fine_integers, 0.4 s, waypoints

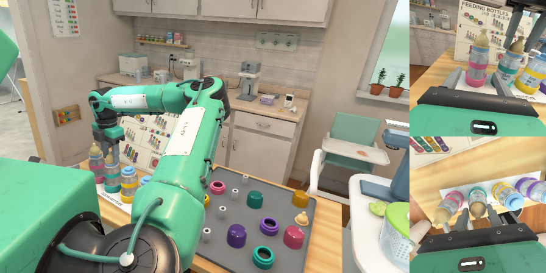R 573 80 141, 0 0 -100, -41 -91 0, 44. L 556 188 72, 91 -40 -9, -41 -91 -1, 76. Base. Camera -109 -344 585, 90 13 -42, 17 -98 6
57276,8039,14127,30696,-6549,42,4397,55556,18803,7204,20921,-4553,19070,7600,0,0,0

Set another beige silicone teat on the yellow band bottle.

57256,8045,15010,30703,-6557,42,4454,55565,18808,7194,20930,-4567,19071,7600,-2,6,1
